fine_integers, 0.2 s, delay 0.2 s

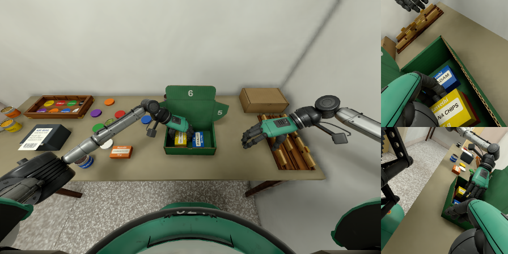R 342 -269 907, -14 15 -98, 5 99 14, 96, tips 15 -12 123, 21 106 124, 4 106 125, -12 107 122, -28 105 102. L 433 45 825, 1 1 -100, 1 100 1, 51, tips 15 -13 125, 21 -78 126, 4 -79 126, -12 -79 122, -27 -75 109. Base. Head 0 49. Camera 108 0 1345, 60 0 -80, 0 -100 0
34165,-26919,90708,-617,-29859,-2176,9600,1481,-1205,12296,2085,10552,12427,397,10648,12529,-1240,10694,12166,-2794,10461,10205,43313,4474,82530,201,31332,125,5103,1486,-1259,12452,2060,-7849,12558,352,-7875,12551,-1248,-7893,12173,-2734,-7500,10933,0,0,0,-5,8539

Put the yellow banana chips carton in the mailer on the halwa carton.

34154,-26912,90715,-618,-29861,-2176,9600,1488,-1173,12276,2079,10535,12459,441,10580,12545,-1225,10702,12153,-2783,10467,10215,43360,4484,82443,193,31315,129,5458,1488,-1017,12450,2069,-8048,12544,343,-8099,12541,-1247,-8139,12171,-2734,-7755,10933,3,-15,-1,-32,8539
